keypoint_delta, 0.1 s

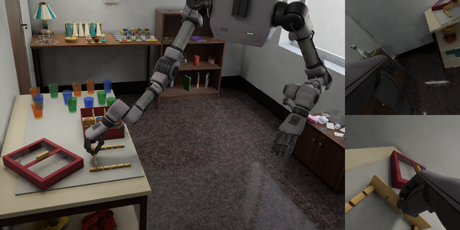R -300 810 1202, -8 100 -2, -89 -8 -45, 0, tips 15 41 123, 21 53 125, 5 51 124, -11 40 63, -27 38 57. L 481 669 1103, 0 100 0, 68 0 73, 96, tips 15 12 123, 26 -105 124, 5 -106 125, -16 -106 122, -40 -102 103. Base. Camera 862, 3 45 89, 100 -6 0

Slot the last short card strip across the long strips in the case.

R500499500t505532481i498481491m500484490r500500498l500500498 L500500500 B500500500
